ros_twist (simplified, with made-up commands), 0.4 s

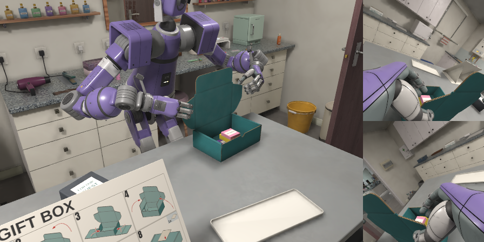R 367 -153 1036, -17 89 -42, 98 19 0, 36, tips 15 22 124, 21 72 125, 4 72 125, -13 72 121. L 362 184 1035, -14 -89 -42, -99 16 0, 36, tips 15 -21 124, 21 -72 125, 4 -72 125, -13 -72 122. Base. Camera 1147 -786 1467, -70 56 -44, 63 78 -3

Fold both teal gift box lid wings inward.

right_twist: {linear: {x: -0.007, y: 0.027, z: -0.014}, angular: {x: 0.00, y: 0.00, z: 0.00}}
right_gripper: {position: 0.036}
right_thumb: {thumb_x: 0.000, thumb_y: 0.000, thumb_z: 0.000}
right_index: {index_x: 0.000, index_y: 0.000, index_z: 0.000}
right_middle: {middle_x: 0.000, middle_y: 0.000, middle_z: 0.000}
right_ring: {ring_x: 0.000, ring_y: 0.000, ring_z: 0.000}
left_twist: {linear: {x: -0.002, y: -0.025, z: -0.012}, angular: {x: 0.00, y: 0.00, z: 0.00}}
left_gripper: {position: 0.036}
left_thumb: {thumb_x: 0.000, thumb_y: 0.000, thumb_z: 0.000}
left_index: {index_x: 0.000, index_y: 0.000, index_z: 0.000}
left_middle: {middle_x: 0.000, middle_y: 0.000, middle_z: 0.000}
left_ring: {ring_x: 0.000, ring_y: 0.000, ring_z: 0.000}
cmd_vel: {linear: {x: 0.000, y: 0.000}, angular: {z: 0.000}}
